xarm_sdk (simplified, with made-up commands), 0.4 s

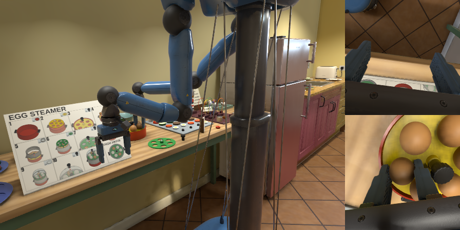R 488 199 70, 3 5 -100, 74 67 5, 37. L 121 513 107, 0 1 -100, 0 100 1, 94. Base. Camera -613 797 446, 77 -59 -25, -62 -78 -5
right.set_servo_cartesian([488.1, 198.6, 70.5, 176.9, -0.9, 132.0])
right.set_gripper_position(332)
left.set_servo_cartesian([121.2, 513.4, 106.9, 179.7, 0.0, 179.9])
left.set_gripper_position(850)
base.move(0.0, 0.0, 0.0)

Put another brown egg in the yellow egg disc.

right.set_servo_cartesian([487.8, 198.1, 69.3, 176.8, -0.9, 132.0])
right.set_gripper_position(468)
left.set_servo_cartesian([121.3, 513.1, 107.0, 179.7, 0.0, 179.9])
base.move(0.0, -0.2, 0.0)
